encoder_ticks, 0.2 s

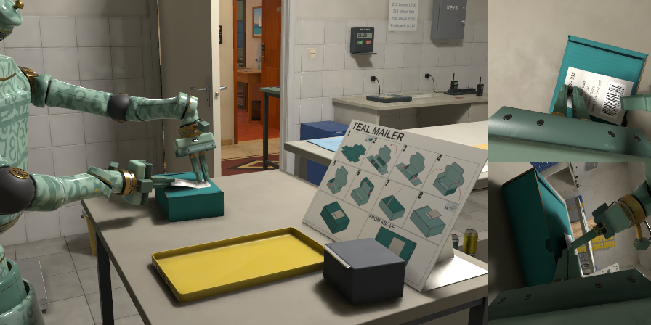R joints 69 33 -91 105 -18 -41 18, 578 12 87, 76 63 -17, 17 5 98, 0. L joints 84 14 -68 62 95 -90 1, 667 55 86, 25 -27 -93, -92 -37 -13, 10. Torso joints 256. Base. Camera 789 -1321 478, 0 97 -25, 100 0 0
2833,2419,1017,3243,1843,1584,2251,0,3008,2205,1273,2752,3134,1021,2056,10,256,0,0,2048

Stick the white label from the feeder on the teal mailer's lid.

2834,2419,1016,3246,1845,1581,2250,0,3003,2204,1271,2748,3130,1025,2052,11,255,0,0,2048
